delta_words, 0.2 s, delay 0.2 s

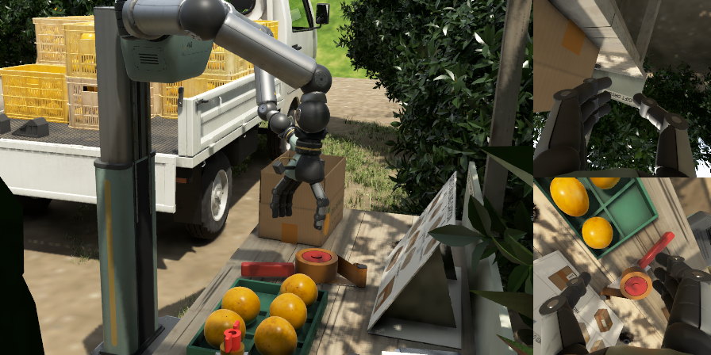R 89 486 1353, -9 99 -11, -70 2 72, 93, tips 0 -56 145, 23 55 147, 0 55 146, -23 55 147. L 202 555 2090, 60 46 -65, 64 22 74, 32, tips 0 25 144, 23 -23 146, 0 -24 147, -23 -24 146. Base. Camera 683, 1 28 96, 100 -3 0

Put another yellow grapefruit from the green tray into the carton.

R left 2 down 44 near 80 tipaway 5 ccw 29 tipright 2 open 1t500500500i500500500m500501500r500500500 L right 0 open 1t500500500i500500500m500500500r500500500 B500500500
